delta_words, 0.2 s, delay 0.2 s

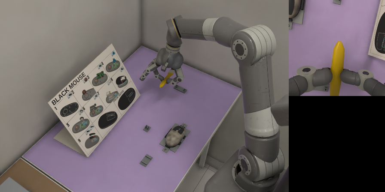R 91 1055 1057, -14 99 -6, -90 -10 42, 10, tips 0 -19 157, 30 95 176, 0 15 160, -30 96 176. Base. Camera 1220, 0 74 68, 100 0 0

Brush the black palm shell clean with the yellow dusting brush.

R left 31 up 15 near 90 tipnear 8 cw 10 tipleft 9 close 10t500504498i500500500m500492496r500499500 B500500500
